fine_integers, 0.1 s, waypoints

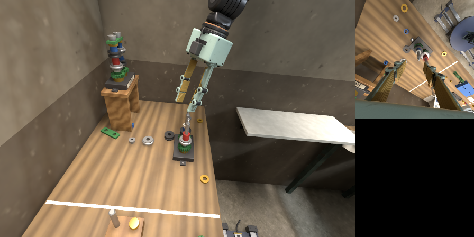R 748 175 238, -4 30 -95, -99 -12 0, 67. Base. Camera 301 462 566, 68 -39 -62, -44 -89 8
74786,17491,23751,-21822,19357,3481,6681,0,0,0

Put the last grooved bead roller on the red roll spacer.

75414,18038,23316,-19212,22905,1870,6680,3,11,2
